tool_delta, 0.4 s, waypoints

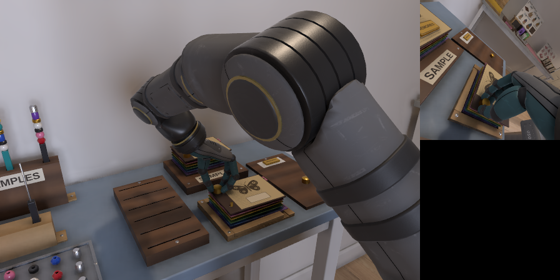R 8 340 543, 0 100 1, 98 0 21, 10, tips 14 28 104, 20 50 105, 5 50 105. Base. Camera 399, -1 40 92, 100 2 0

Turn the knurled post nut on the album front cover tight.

R499500500499499567502t500499500i500501500m500501500 B500500500
